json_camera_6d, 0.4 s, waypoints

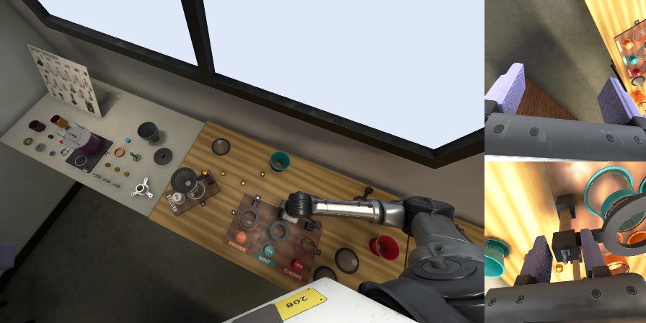R 190 207 779, 0 35 94, -42 85 -32, 39. L -438 172 299, 0 36 93, 94 -32 12, 94. Base. Head -20 69. Camera 963, 0 -36 -93
{"right": {"position": [0.190, 0.207, 0.779], "rotation": [0.907, 0.392, -0.152, -0.421, 0.849, -0.319], "gripper": 0.039}, "left": {"position": [-0.438, 0.172, 0.299], "rotation": [-0.343, -0.875, 0.341, 0.939, -0.319, 0.124], "gripper": 0.094}, "base": [0.000, 0.000, 0.000], "head": [-0.349, 1.200]}

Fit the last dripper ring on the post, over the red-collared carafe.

{"right": {"position": [0.191, 0.203, 0.769], "rotation": [0.911, 0.389, -0.137, -0.412, 0.854, -0.318], "gripper": 0.040}, "left": {"position": [-0.438, 0.172, 0.299], "rotation": [-0.343, -0.875, 0.341, 0.939, -0.319, 0.124], "gripper": 0.094}, "base": [0.000, 0.000, 0.000], "head": [-0.348, 1.200]}
